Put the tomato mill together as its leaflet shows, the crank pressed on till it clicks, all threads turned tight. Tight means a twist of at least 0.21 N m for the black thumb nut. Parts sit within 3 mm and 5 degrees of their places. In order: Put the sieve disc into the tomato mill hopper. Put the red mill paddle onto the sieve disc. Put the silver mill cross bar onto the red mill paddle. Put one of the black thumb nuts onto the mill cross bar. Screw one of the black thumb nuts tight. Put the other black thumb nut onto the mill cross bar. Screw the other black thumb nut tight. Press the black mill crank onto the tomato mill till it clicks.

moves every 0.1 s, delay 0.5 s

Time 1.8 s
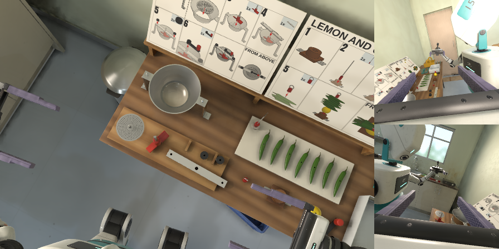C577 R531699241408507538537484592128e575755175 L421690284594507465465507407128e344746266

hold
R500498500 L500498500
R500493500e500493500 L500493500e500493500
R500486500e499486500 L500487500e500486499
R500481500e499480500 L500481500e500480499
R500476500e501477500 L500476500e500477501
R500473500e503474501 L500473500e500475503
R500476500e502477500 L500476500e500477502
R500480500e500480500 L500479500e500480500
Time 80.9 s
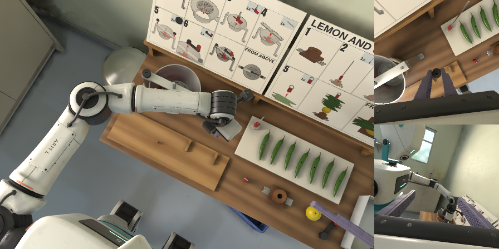C577 R549664234419507559557484581128e576720159 L522756304501600500572499431026e446686303

L494493516500477501500
L496502509500488501500
hold
hold
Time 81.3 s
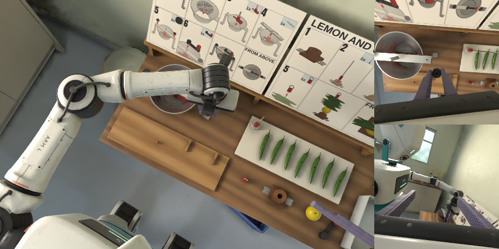C577 R549664234419507559557484581128e576720159 L516745317501600500599499489026e441679306

hold
L501508503
L501515505500500499500
L500516504
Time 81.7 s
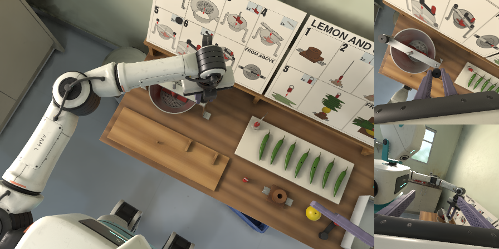C577 R549664234419507559557484581128e576720159 L513743323500600500598500519026e441679306

L499513502
L500510501
L500508501
L500508500
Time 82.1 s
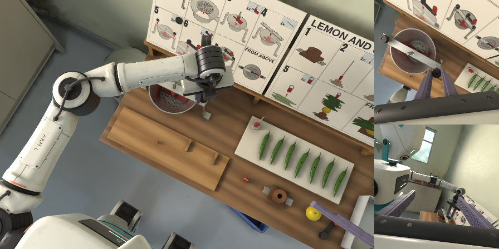C577 R549664234419507559557484581128e576720159 L514744324500600500598500519026e441679306

L500509500
hold
hold
hold
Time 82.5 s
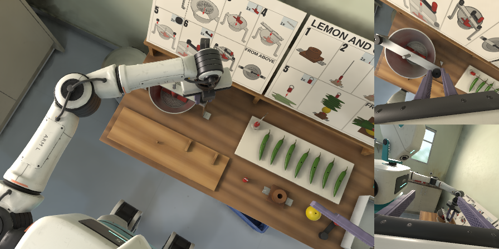C577 R549664234419507559557484581128e576720159 L514750325501600500598499519026e440683306

L501503500500522500500
L501503500500545500500
L501503500500554500500
L501503500500555500500
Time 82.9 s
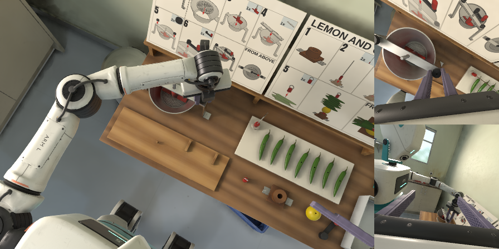C577 R549664234419507559557484581128e576720159 L513752325500600500598500519026e441684306

L501503500500554500500
L501503500500554500500
L501503500500555500500
L501503500500555500500
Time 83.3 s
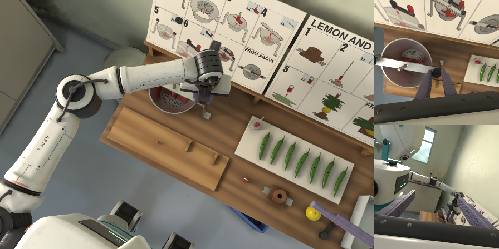C577 R549664234419507559557484581128e576720159 L513752325500600500594500466026e441684306

L501503500500554499500
L501503500500554499500
L501503500501555500500
L501503500501555500500
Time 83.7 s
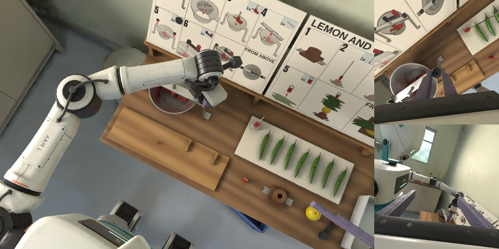C577 R549664234419507559557484581128e576720159 L513752325500600500549500413026e441684306

L501503500500555500500
L501503500500554500500
L501503499500554500500
L501503499500555500500
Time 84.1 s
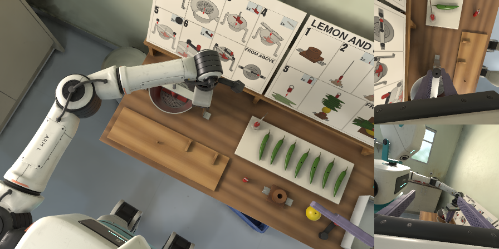C577 R549664234419507559557484581128e576720159 L513752325500600500460500408026e440684306

L501503499500555500500
L501503499500555500500
L501503499500555500500
L501503499500554500500
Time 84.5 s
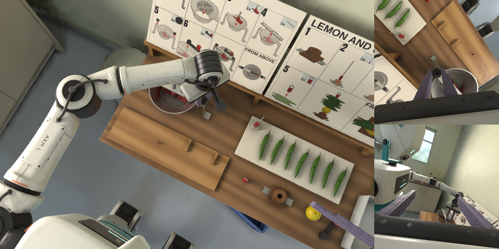C577 R549664234419507559557484581128e576720159 L513752325500600500406500466026e441684306

L501503499500554500500
L501503499500551500500
L501503499500532500500
L501503499500512500500
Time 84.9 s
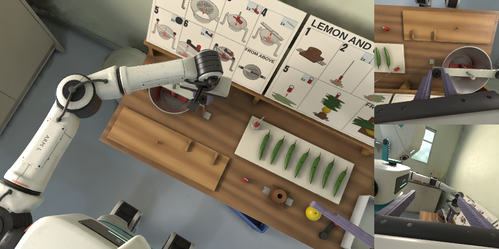C577 R549664234419507559557484581128e576720159 L514752325500600500411500546026e441684306

hold
hold
L500500500
hold
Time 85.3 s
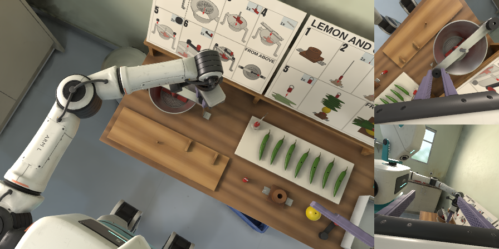C577 R549664234419507559557484581128e576720159 L514752325500600500456500590026e441684306

hold
hold
L500500500500500500510
L500500500500500500509
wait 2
L500500500500498500500
L501501500500482500500
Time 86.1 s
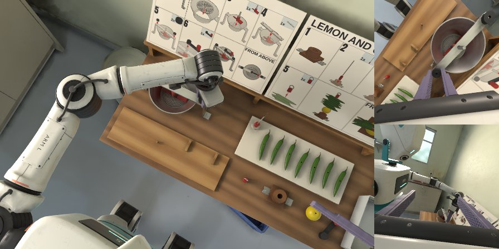C577 R549664234419507559557484581128e576720159 L514752325500600500461500592026e441684306

L501502500500462500500
L500502499500452500500
L500501499500449500500
L500500500500448500500
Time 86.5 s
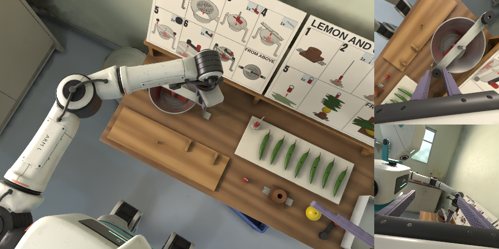C577 R549664234419507559557484581128e576720159 L514752325500600500461500592035e441684306

L500500501500448500500
L500500500500449500500
L500500500500449500500
L500500500500448500500
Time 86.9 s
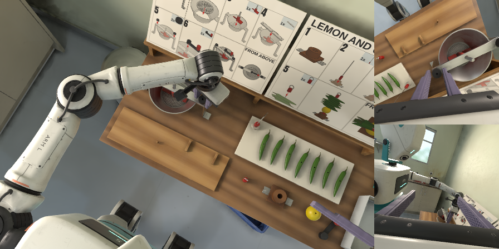C577 R549664234419507559557484581128e576720159 L514753325500600500423500564035e441684306

L500500500500448500500
L500500500500449499500
L500500500500449499500
L500500500500448500500
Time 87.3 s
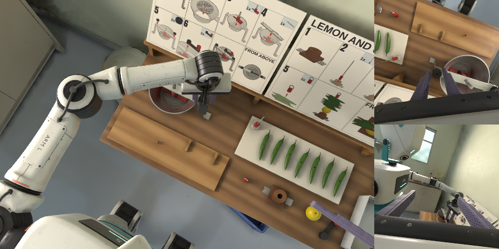C577 R549664234419507559557484581128e576720159 L514753325500600500400500490035e441684306

L500500500499448500500
L500500500500449500500
L500500500500449500500
L500500500500448500500
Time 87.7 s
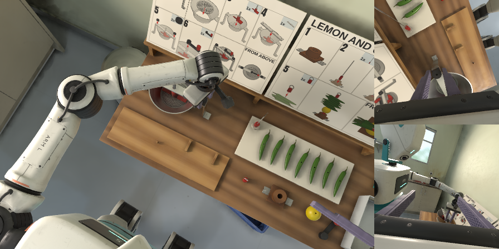C577 R549664234419507559557484581128e576720159 L514753325500600501436501423035e441684306

L500500500500448500500
L500500500500449500500
L500500500500449500500
L500501500500448500500
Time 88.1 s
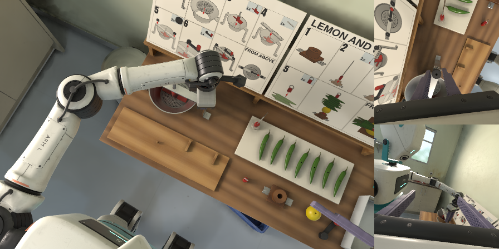C577 R549664234419507559557484581128e576720159 L514753325500600500519500402035e441684306

L500501500500448500500
L500500500500449500500
L500499500500449500500
L500500500500448500500
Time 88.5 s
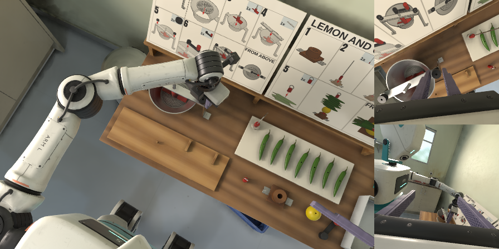C577 R549664234419507559557484581128e576720159 L514753325500600500577500436035e441684306

L500500500500448500500
L500500500500449500500
L500500500500450500500
L500500500500466500500
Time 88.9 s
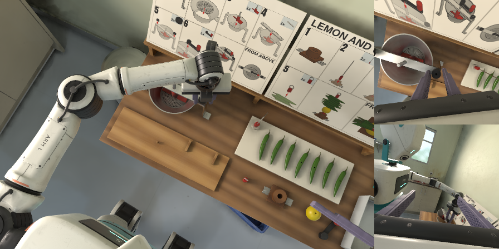C577 R549664234419507559557484581128e576720159 L514753325500600500600500510035e441685306

L500500499500487500500
hold
L500500500500500500465
hold
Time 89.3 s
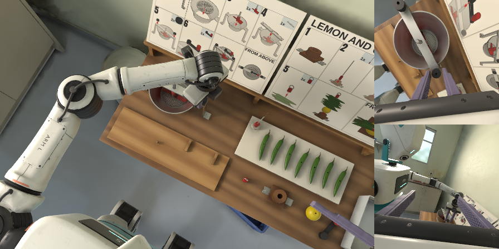C577 R549664234419507559557484581128e576720159 L514753325500600500564499577035e441685306

hold
hold
hold
hold
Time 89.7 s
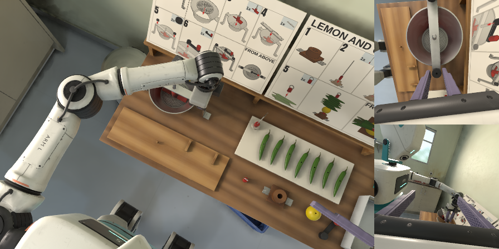C577 R549664234419507559557484581128e576720159 L514753325500600501537499593035e441685306

L500500500500502500500
L500500500500519500500
L500500500500541500500
L500500500500552500500
L500500500500554500500
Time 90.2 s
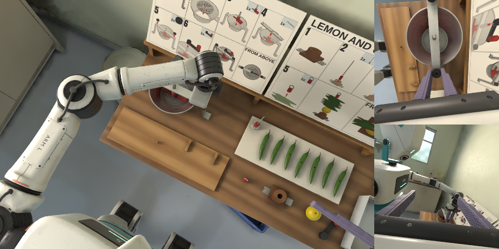C577 R549664234419507559557484581128e576720159 L514753325500600501537499593026e441685306

L500500501500555500500
L500500501500555500500
L500500501500555500500
L501500501500555500500
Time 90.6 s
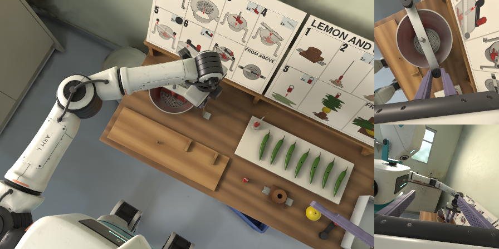C577 R549664234419507559557484581128e576720159 L514753325500600500571499570026e441685306

L501500501501555500500
L501500501501555500500
L501500501500555500500
L502500501500555500500
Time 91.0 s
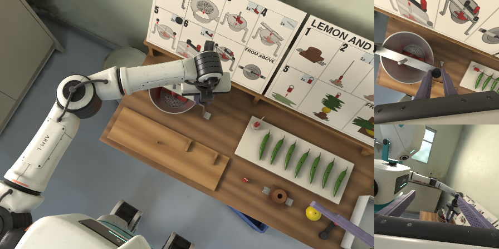C577 R549664234419507559557484581128e576720159 L513753325500600500600500495026e440685306

L502500500501555500500
L502500500501555499500
L502500500500556499500
L502500500500556500500
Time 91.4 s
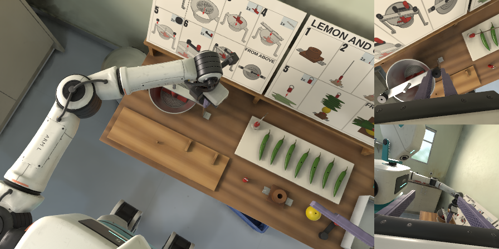C577 R549664234419507559557484581128e576720159 L513753325500600500563500422026e440685306

L502500499500555500500
L502500499500555500500
L502500499500555500500
L502500499500555500500
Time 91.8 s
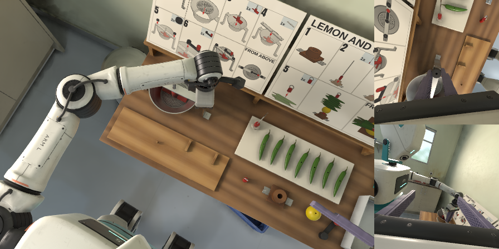C577 R549664234419507559557484581128e576720159 L513753325500600500474500403026e440684306

L501500499500555500500
L501500499500556500500
L501500498500556500500
L501499498500555500500
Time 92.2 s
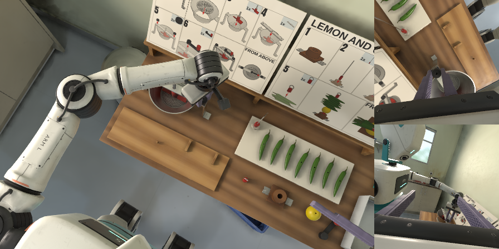C577 R549664234419507559557484581128e576720159 L513753325500600500416500446026e441684306

L501499499500555500500
L500499499500554500500
L500499499500536500500
L500499499500514500500
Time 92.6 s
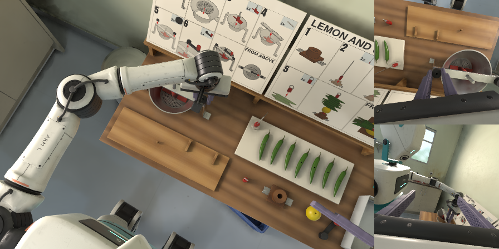C577 R549664234419507559557484581128e576720159 L514753325500600500404500526026e441684306

hold
hold
L500499499500500500510
L500499499500500500509
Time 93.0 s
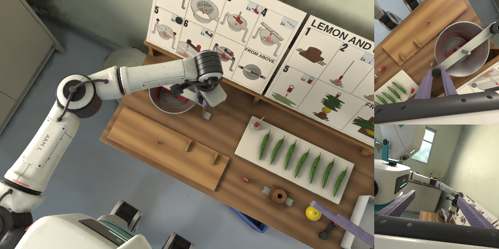C577 R549664234419507559557484581128e576720159 L514753325501600500451500587026e440684306

hold
hold
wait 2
L500501501500491500500
L500501501500471500500
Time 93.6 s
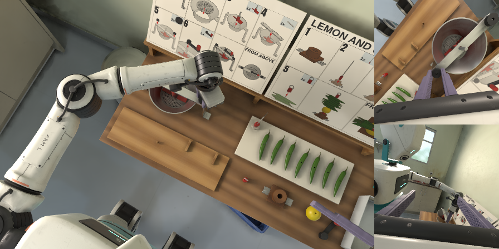C577 R549664234419507559557484581128e576720159 L514753325501600500456500590026e440684306

L500500500500455500500
L499500500500450500500
L500500500499449500500
L500500500499448500500
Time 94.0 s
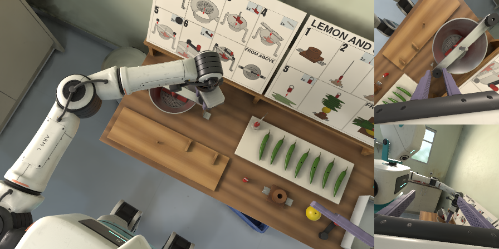C577 R549664234419507559557484581128e576720159 L514753325501600500455500589035e440684306

L500500500500448500500
L500500500500449500500
L500500500500449500500
L500500500500448500500
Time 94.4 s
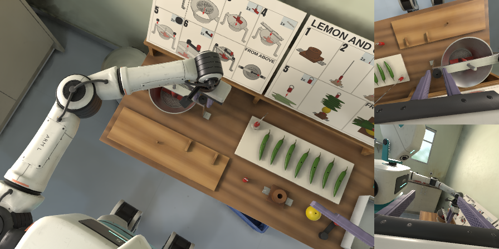C577 R549664234419507559557484581128e576720159 L514753325500600501410500543035e440684306

L500500500500448500500
L500500500500449499500
L500500499500449499500
L500500500500448500500
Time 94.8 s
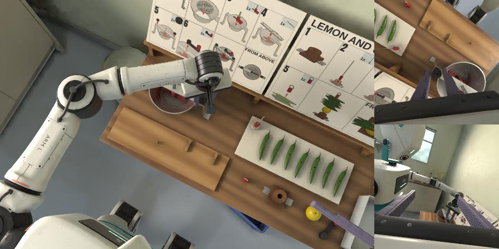C577 R549664234419507559557484581128e576720159 L514753325500600500406500466035e441684306

L500500500499448500500
L500500500499449500500
L500500500500449500500
L500500500500448500500
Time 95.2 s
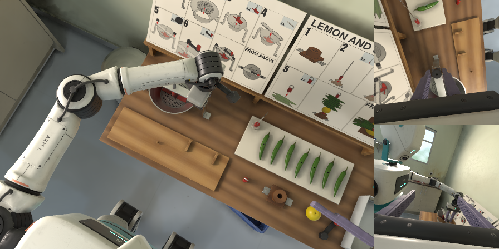C577 R549664234419507559557484581128e576720159 L514753325501600501457501410035e441684306

L500500500500448500500
L500500500500449500500
L500500500500449500500
L500500500500448500500
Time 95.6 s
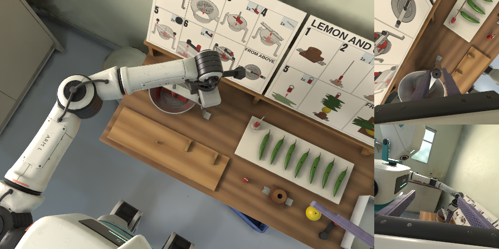C577 R549664234419507559557484581128e576720159 L514753325500600500534500406035e441685306

L500500500500448500500
L500500500500449500500
L500500500500449500500
L500500500500448500500
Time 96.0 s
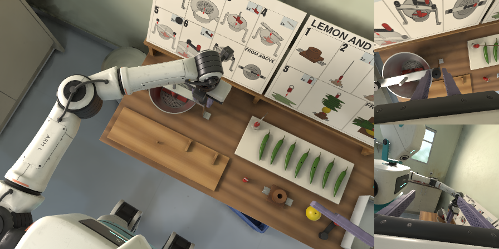C577 R549664234419507559557484581128e576720159 L514753325500600500590500457035e441685306

L500500500500448500500
L500500500500449500500
L500500499499457500500
L500500499499477500500
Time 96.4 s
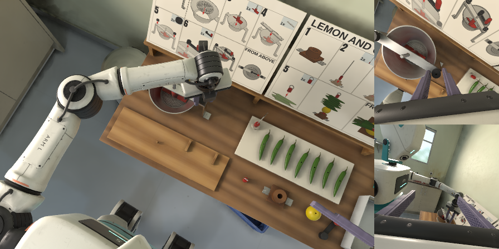C577 R549664234419507559557484581128e576720159 L514753325501600500594499534035e441685306

L500500500500493500500
hold
L499500500500500500465
hold
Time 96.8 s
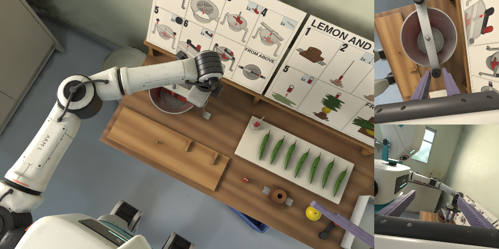C577 R549664234419507559557484581128e576720159 L514753325500600501544499590035e441685306

hold
L500500500
hold
hold
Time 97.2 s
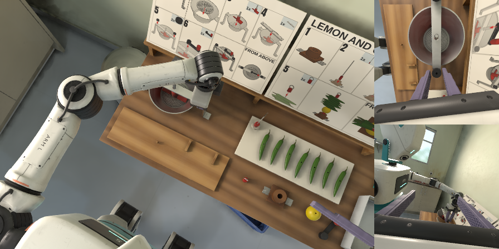C577 R549664234419507559557484581128e576720159 L514753325501600500532500595035e441685306

L500500500500509500500
L500500500500531500500
L500500500500548500500
L500500500501554500500
L500500500501555500500
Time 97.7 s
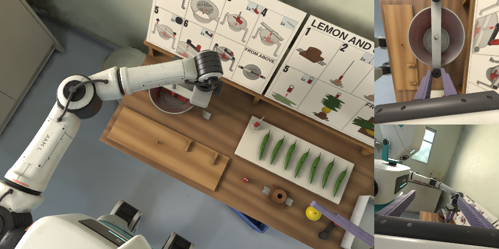C577 R549664234419507559557484581128e576720159 L514753325501600500532500595026e440685306

L500500500500555500500
L501500500500555500500
L501500500501555500500
L501500500500555500500
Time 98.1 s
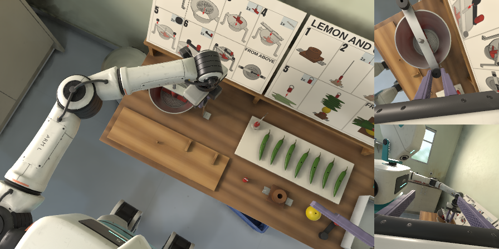C577 R549664234419507559557484581128e576720159 L514753325500600500575500567026e441685306

L501500500500555500500
L501500500500555500500
L501500500500555500500
L501500500500555499500
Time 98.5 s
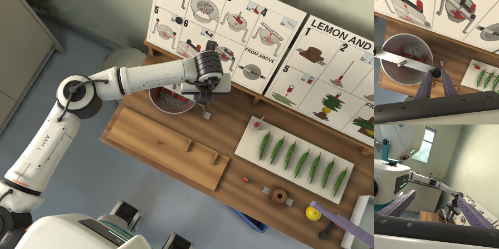C577 R549664234419507559557484581128e576720159 L513753325500600500599500489026e441685306

L502500500500555499500
L502500500500556500500
L502500500500556500500
L502500500500555499500
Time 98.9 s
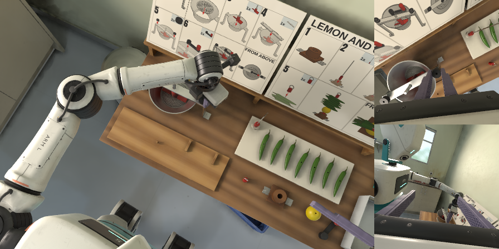C577 R549664234419507559557484581128e576720159 L513753325500600500559500419026e441685306

L502500499500555499500
L501500499500555500500
L501500499500555500500
L501500499500555500500
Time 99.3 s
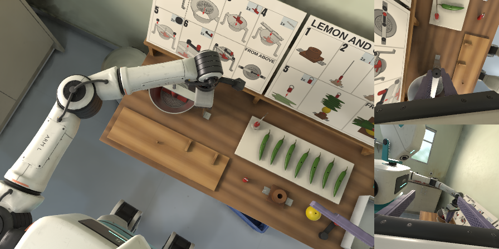C577 R549664234419507559557484581128e576720159 L513753325500600500469500405026e441685306

L501500499500555500500
L501500499500555500500
L501499499500555500500
L501499499500556500500
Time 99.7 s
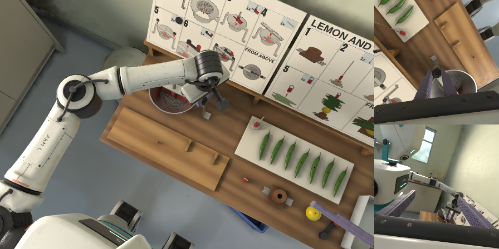C577 R549664234419507559557484581128e576720159 L513753325500600500413500450026e441685306

L501499499500556500500
L501499499500546500500
L500499499500525500500
hold
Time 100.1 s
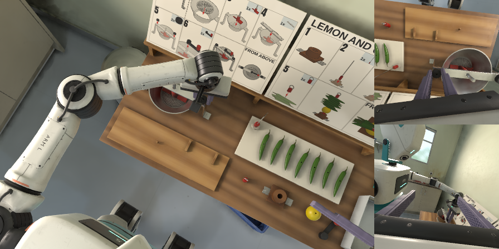C577 R549664234419507559557484581128e576720159 L514753325500600500409500540026e441684306

hold
L500499499500500500510
L500499499500500500509
hold
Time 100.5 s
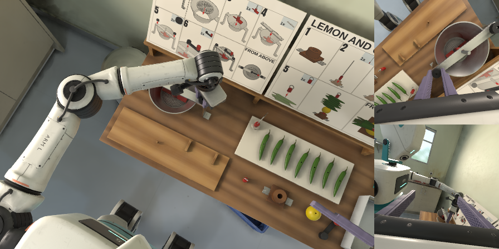C577 R549664234419507559557484581128e576720159 L514753325500600500449500586026e441684306

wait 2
L500500501
L500501501500498500500
L500501500500482500500
L500500500500461500500
